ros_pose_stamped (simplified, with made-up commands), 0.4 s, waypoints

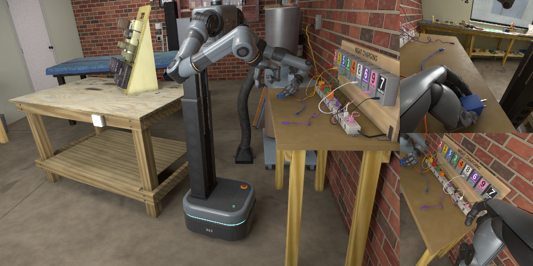R 421 -432 1140, 2 17 -99, 70 70 14, 20, tips 17 21 108, 26 71 109, 6 44 74, -13 40 66. L 362 353 886, -67 -23 -71, -30 95 -3, 26, tips 16 -23 123, 25 -66 125, 6 -65 125, -13 -41 58. Base. Camera 655 -1567 1438, -40 83 -39, 91 41 -8
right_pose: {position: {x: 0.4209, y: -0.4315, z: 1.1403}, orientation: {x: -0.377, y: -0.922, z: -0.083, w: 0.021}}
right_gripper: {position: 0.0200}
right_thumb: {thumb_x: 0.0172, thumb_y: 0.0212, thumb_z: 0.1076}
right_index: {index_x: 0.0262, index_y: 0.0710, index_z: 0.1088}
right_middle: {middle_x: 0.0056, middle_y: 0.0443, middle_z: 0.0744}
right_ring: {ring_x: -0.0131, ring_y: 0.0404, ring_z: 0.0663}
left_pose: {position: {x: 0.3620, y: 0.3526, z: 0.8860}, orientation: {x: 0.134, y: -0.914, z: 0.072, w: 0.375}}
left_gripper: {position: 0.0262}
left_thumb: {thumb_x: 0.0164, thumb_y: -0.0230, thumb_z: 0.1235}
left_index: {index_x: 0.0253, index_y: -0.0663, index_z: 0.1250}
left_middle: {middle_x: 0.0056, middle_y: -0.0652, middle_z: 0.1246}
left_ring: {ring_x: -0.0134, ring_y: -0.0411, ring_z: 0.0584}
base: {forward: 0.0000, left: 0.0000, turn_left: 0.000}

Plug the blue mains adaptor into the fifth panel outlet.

right_pose: {position: {x: 0.4209, y: -0.4316, z: 1.1402}, orientation: {x: -0.377, y: -0.922, z: -0.083, w: 0.021}}
right_thumb: {thumb_x: 0.0171, thumb_y: 0.0211, thumb_z: 0.1075}
right_index: {index_x: 0.0259, index_y: 0.0714, index_z: 0.1087}
right_middle: {middle_x: 0.0056, middle_y: 0.0445, middle_z: 0.0743}
right_ring: {ring_x: -0.0133, ring_y: 0.0408, ring_z: 0.0662}
left_pose: {position: {x: 0.3622, y: 0.3524, z: 0.8924}, orientation: {x: 0.134, y: -0.915, z: 0.072, w: 0.375}}
left_gripper: {position: 0.0107}
left_thumb: {thumb_x: 0.0202, thumb_y: -0.0562, thumb_z: 0.1115}
left_index: {index_x: 0.0233, index_y: -0.0472, index_z: 0.1180}
left_middle: {middle_x: 0.0056, middle_y: -0.0492, middle_z: 0.1176}
left_ring: {ring_x: -0.0134, ring_y: -0.0421, ring_z: 0.0564}
